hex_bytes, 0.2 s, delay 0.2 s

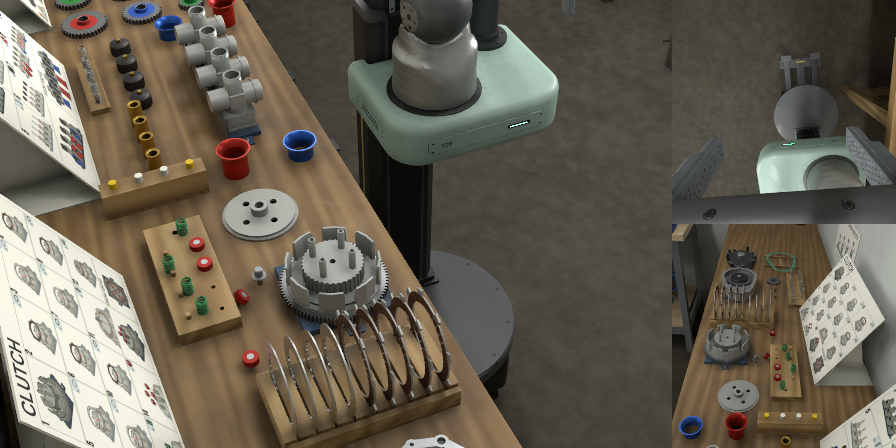R 335 666 1147, 0 100 0, -93 0 -36, 110. Base. Camera 1024, -3 68 73, 100 5 0

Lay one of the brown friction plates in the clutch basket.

88D94087680F8538015D17FB800800
